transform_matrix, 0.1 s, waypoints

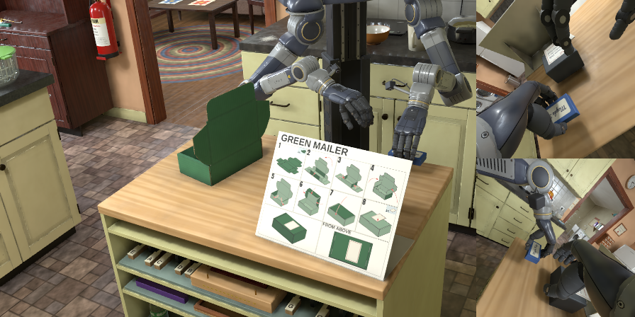R 439 -154 147, 33 23 -91, 75 53 40, 58, tips 15 10 124, 21 83 126, 4 83 125, -13 84 121, -27 86 109. L 518 -46 66, 0 0 -100, -68 74 0, 45, tips 16 -16 124, 21 -76 125, 4 -76 125, -13 -76 122, -28 -87 109. Base. Camera 1947 -721 885, -88 11 -46, 17 98 -9
right matrix: -0.578 0.746 0.330 0.439 0.816 0.529 0.234 -0.154 0.000 0.404 -0.915 0.147; gripper: 0.058; thumb: 0.015 0.010 0.124; index: 0.021 0.083 0.126; middle: 0.004 0.083 0.125; ring: -0.013 0.084 0.121; little: -0.027 0.086 0.109
left matrix: -0.735 -0.678 0.000 0.518 -0.678 0.735 0.001 -0.046 -0.001 0.001 -1.000 0.066; gripper: 0.045; thumb: 0.016 -0.016 0.124; index: 0.021 -0.076 0.125; middle: 0.004 -0.076 0.125; ring: -0.013 -0.076 0.122; little: -0.028 -0.087 0.109
base: 0.000 0.000 0.000

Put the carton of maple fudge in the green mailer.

right matrix: -0.585 0.744 0.322 0.439 0.811 0.539 0.229 -0.153 -0.004 0.395 -0.919 0.147; gripper: 0.059; index: 0.021 0.084 0.126; middle: 0.004 0.084 0.125
left matrix: -0.733 -0.680 0.000 0.511 -0.680 0.733 0.000 0.002 0.000 0.000 -1.000 0.105; gripper: 0.031; thumb: 0.016 -0.033 0.122; index: 0.021 -0.066 0.124; middle: 0.004 -0.071 0.124; ring: -0.012 -0.073 0.121; little: -0.028 -0.086 0.109
base: 0.001 0.000 -0.001
